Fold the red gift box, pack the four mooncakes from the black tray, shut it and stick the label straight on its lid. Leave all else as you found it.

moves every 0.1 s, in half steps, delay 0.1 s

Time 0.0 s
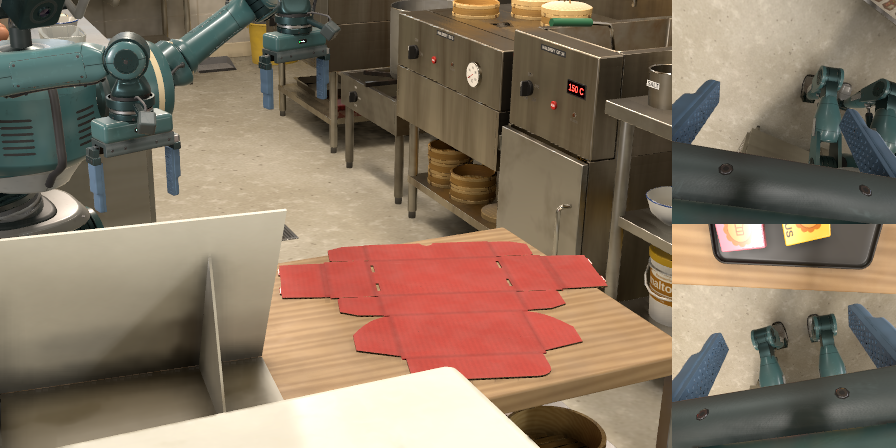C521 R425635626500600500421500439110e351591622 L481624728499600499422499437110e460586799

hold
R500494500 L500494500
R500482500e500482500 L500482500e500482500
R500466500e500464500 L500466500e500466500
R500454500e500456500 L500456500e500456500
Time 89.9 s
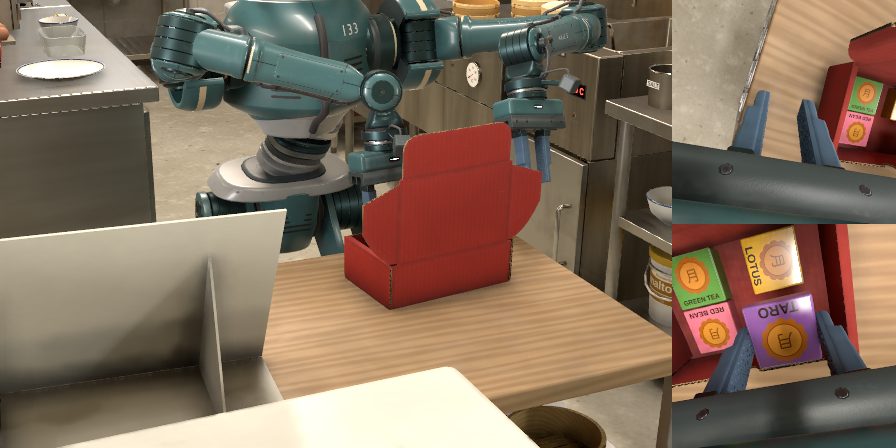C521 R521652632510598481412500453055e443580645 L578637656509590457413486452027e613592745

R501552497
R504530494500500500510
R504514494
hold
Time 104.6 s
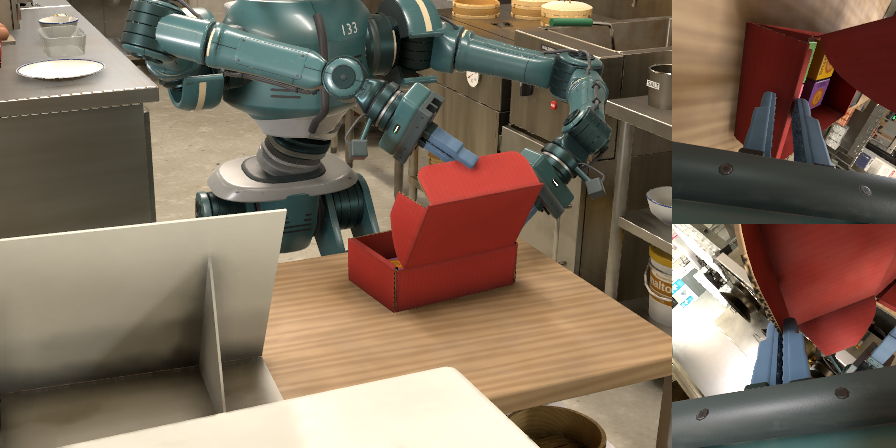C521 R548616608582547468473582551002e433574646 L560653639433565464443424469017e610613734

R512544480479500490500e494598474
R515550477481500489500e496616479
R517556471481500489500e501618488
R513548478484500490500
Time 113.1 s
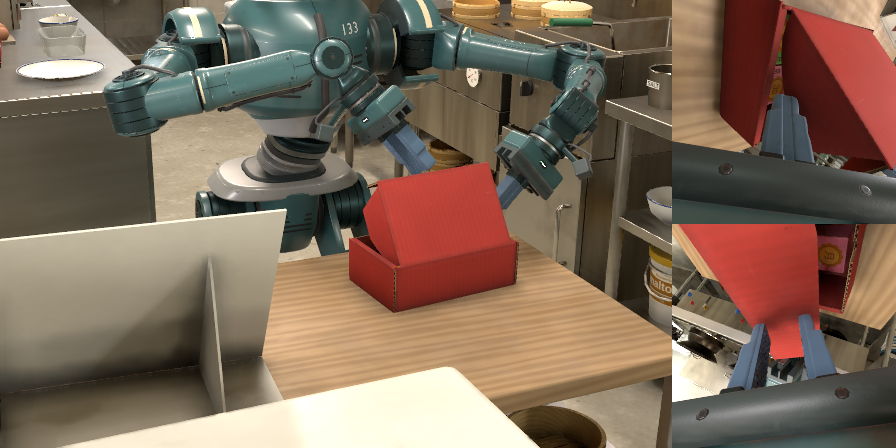C521 R534626637564575483460551576032e425601641 L556647642435568466440427469000e611610735

R506500486519500511500 L522476511
R505502488518500509500 L524474512
L513488507
R502502499501500502500
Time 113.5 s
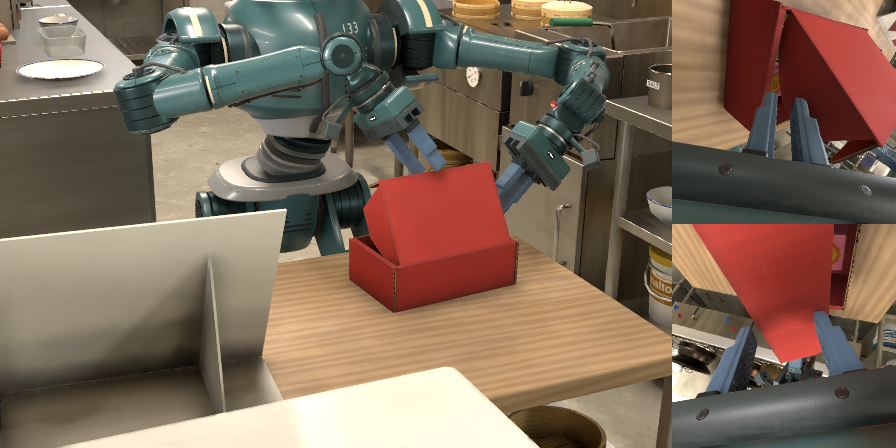C521 R535625634560580492457540581053e429600641 L560644644435568466440427469014e612608738

R500502500
hold
L500500500
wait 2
R501506497509500504500
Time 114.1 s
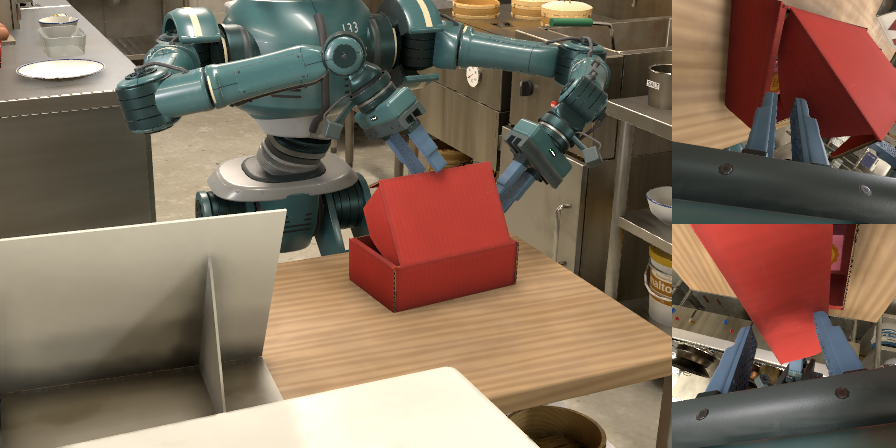C521 R535625634559580492457540581053e430600641 L560643644435568466440427469014e612608738

R503508496518500509500
R503510496519500511500
R504512498518500509496
R501526502512502505500
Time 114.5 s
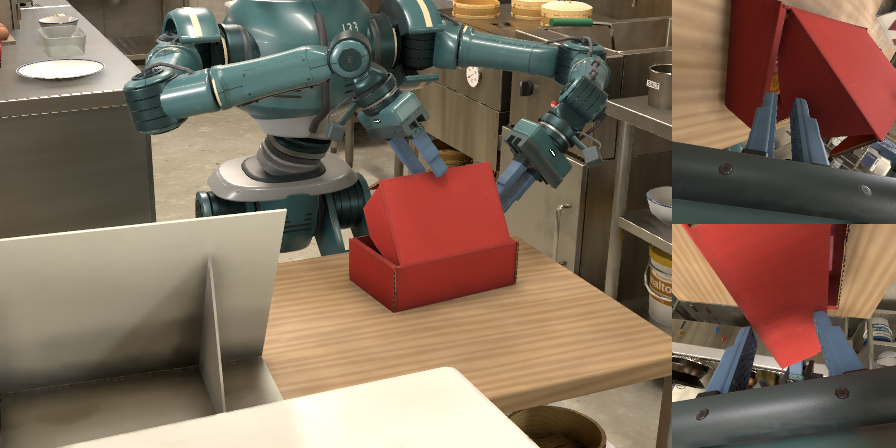C521 R535627633555584501455528585053e433600641 L560643644435568466440427469014e612608738

R498542505504500503496
R496550505
R496552505500500500497
R495552507
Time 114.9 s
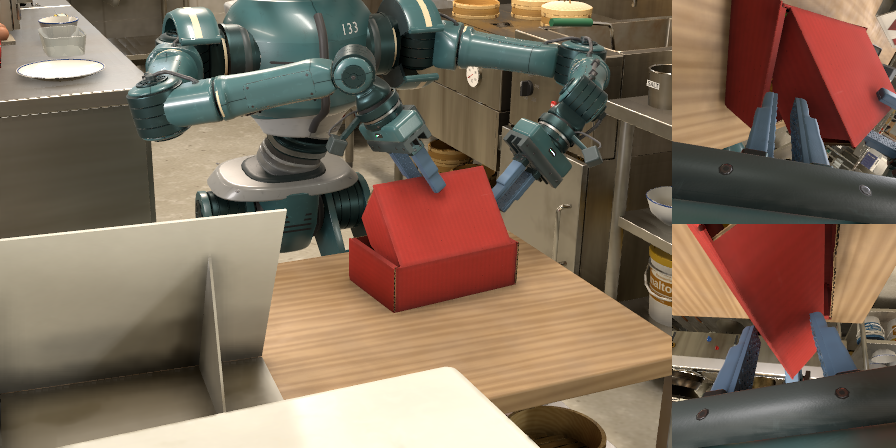C521 R535634634553585505454523586046e433604641 L560643645435568466440427469014e612608738

R493552513500502500497
R490546516
R488546520499500503507
R483552529
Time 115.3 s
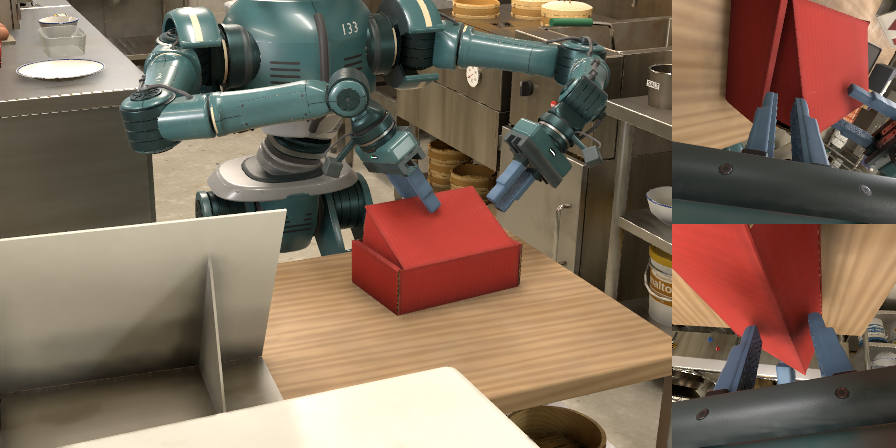C521 R534641636555583504456525586044e430608641 L560643645435568466440427469014e612608738

R482552531
R487552527510498511500
R489552519
R490552516514498513505
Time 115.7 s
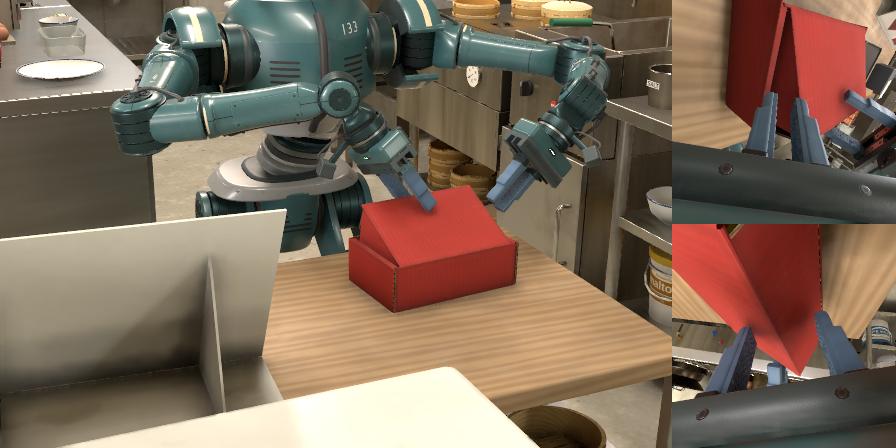C521 R532642639558582500457531585054e426609641 L560643645435568466440427469014e612608738

hold
hold
hold
R492536511e515498499 L498534492
R492524506 L496568488
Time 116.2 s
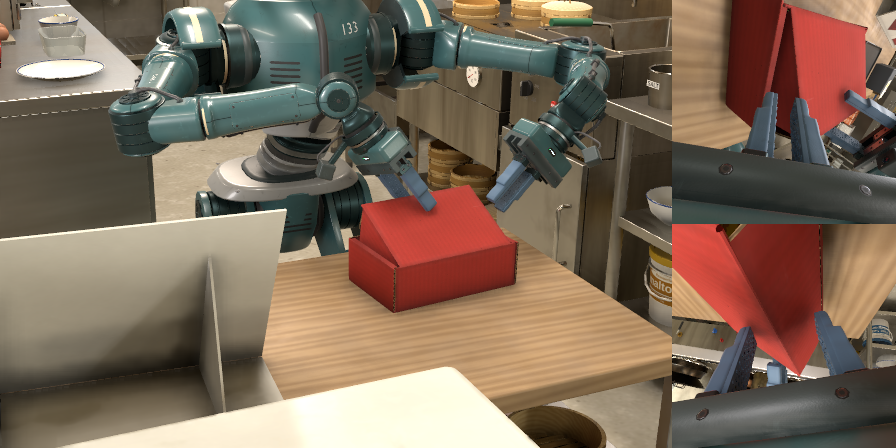C521 R532642639558581499457532585054e426609642 L560643645435568466440427469014e612608738

R496514502 L498568492
R499508498509498509490 L499550498
R502504490505498506493 L500530500
R508502485505500504491
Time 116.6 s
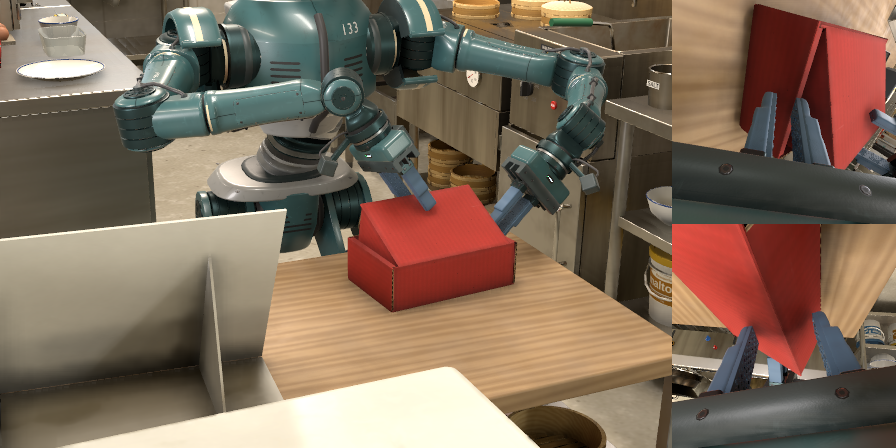C521 R532641639555584504455526585048e428607641 L559654643434567465441426470016e611613737

R509504482
R509504482
R506504486
hold
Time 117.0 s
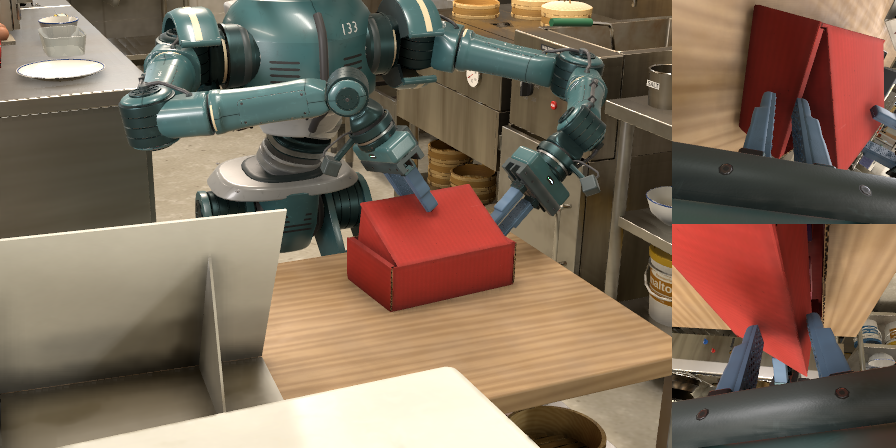C521 R533641637553585506454523586040e430607641 L559654643434566464441425470017e611613737

hold
hold
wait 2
R501502497500500500500 L501502497500500500500
hold
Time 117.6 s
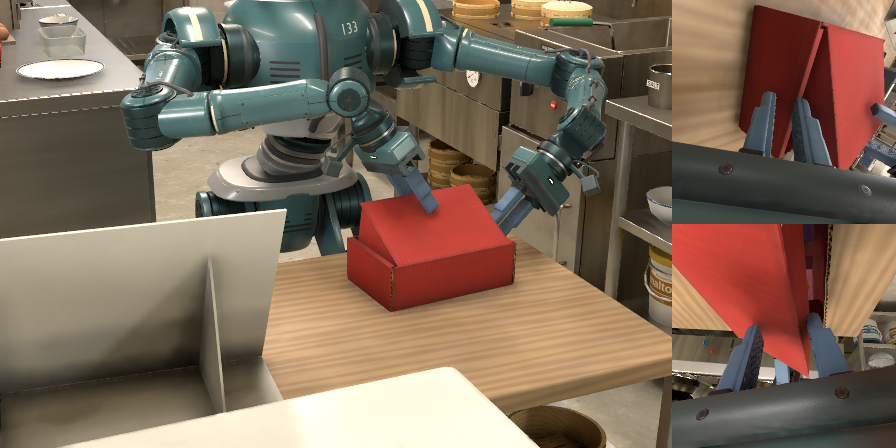C521 R533641636553585506454522586040e431607641 L559654643434566464441425470017e611613737

hold
hold
hold
R503516496 L500512500
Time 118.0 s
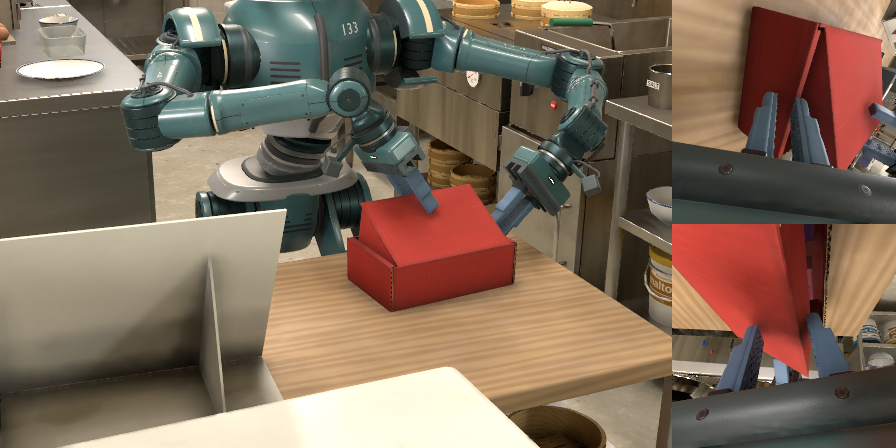C521 R533641636553585507454522586040e431607641 L559653643433565464442424471014e611614737

R501528497 L500516500
R496530506496502497500
R491526513494504496508 L500516500
R488524520
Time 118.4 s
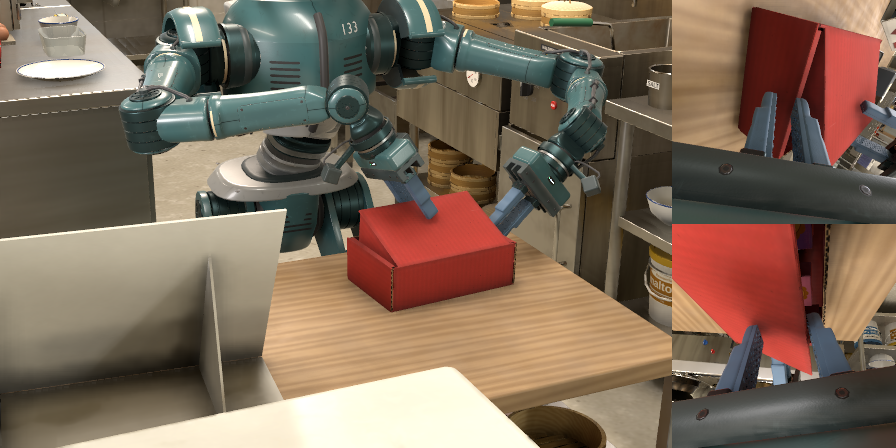C521 R533644637554584505454524586041e429609641 L559654642433565463442424471015e611614737

R487522522500502500500
R494512514
hold
R501502502
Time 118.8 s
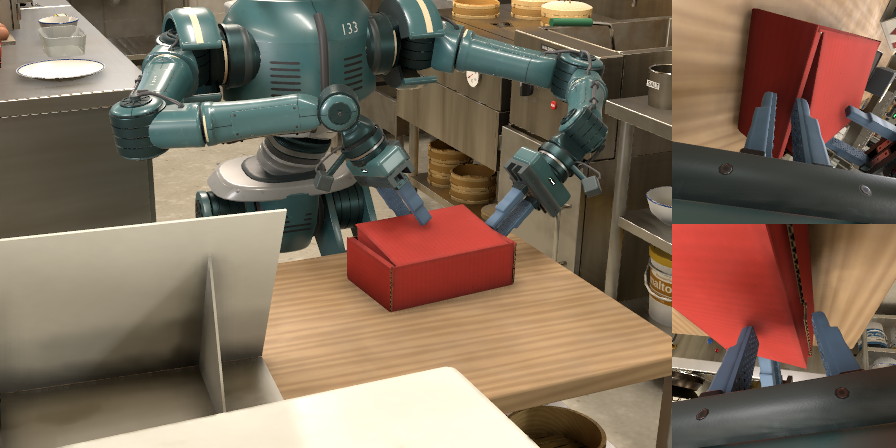C521 R531648641555583502457526586050e426610642 L559654642433564463442424471015e611614737

hold
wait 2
R500504500 L502498504507502496500
R500508500 L505480504508502494500
R499514503 L514462502504502495500
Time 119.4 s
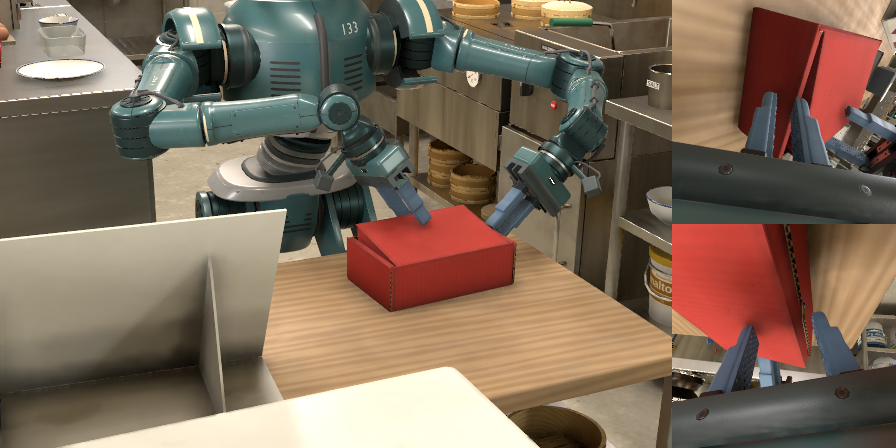C521 R531648641555584502456526586050e426610642 L560653643433566465442425470014e611614737

R499518503 L526458503
R497522504 L521476501500500500500
R497522504 L507492501
R499514503
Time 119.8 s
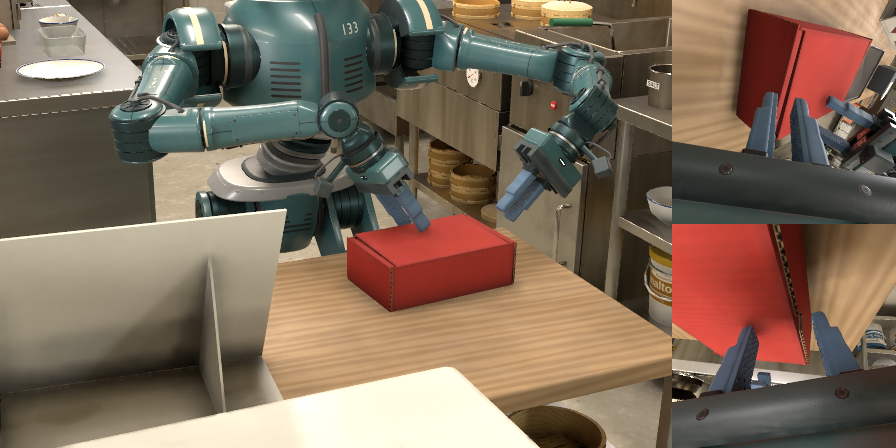C521 R530652642555584503456526586050e425612642 L564646643434568467440426469014e611611737

hold
hold
R496452500 L486494485509506478500
R485406497501504502500 L469488471517514458500e474448421
